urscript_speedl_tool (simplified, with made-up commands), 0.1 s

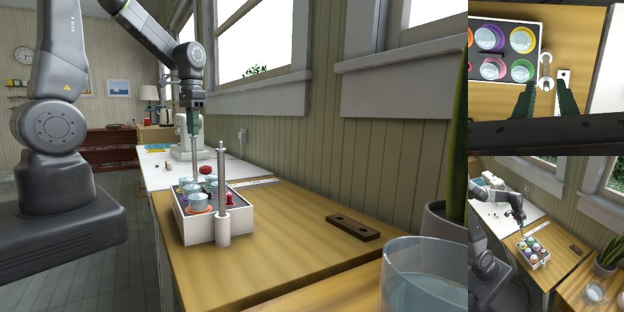R -131 60 760, 0 100 0, -51 0 86, 28. Base. Camera 298, 0 19 98, 100 1 0

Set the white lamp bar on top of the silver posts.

speedl(in_tool([-0.046, 0.006, -0.051, 0.00, 0.00, 0.00]), a=5)
rq_move(189)
set_base([0.000, 0.000, 0.00])
